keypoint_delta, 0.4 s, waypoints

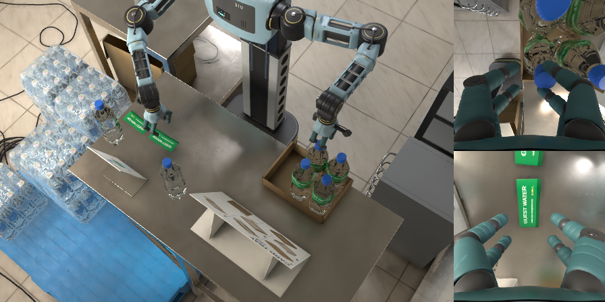R -357 1718 1037, 0 100 0, 58 0 82, 56, tips 18 -36 131, 19 36 131, -19 36 131, -19 -36 131. L 261 1566 873, 2 100 -1, -60 1 -80, 30, tips 21 25 132, 19 -22 130, -19 -22 131, -19 20 130. Base. Camera 1840, -4 88 47, 100 5 0

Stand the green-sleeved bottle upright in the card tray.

R500500498498500497503499504t500500500i500500500m500500500r500500500 L474507520555490473541490455t498497499i500500500m500500500r500502501 B500500500
